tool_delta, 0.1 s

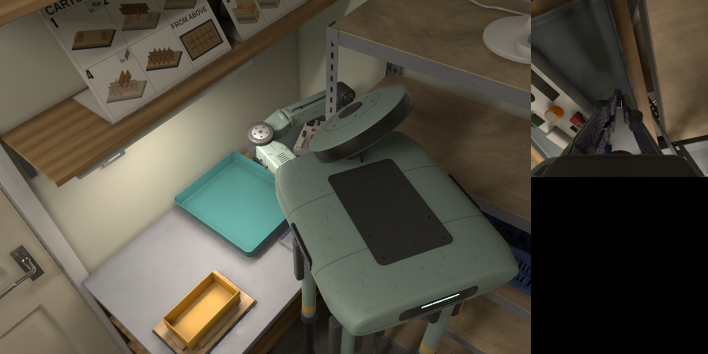R 193 1225 1352, 0 100 0, 51 0 -86, 9. Base. Camera 1300, -6 71 70, 100 9 0

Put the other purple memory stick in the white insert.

R494498472500500499498 B500500500
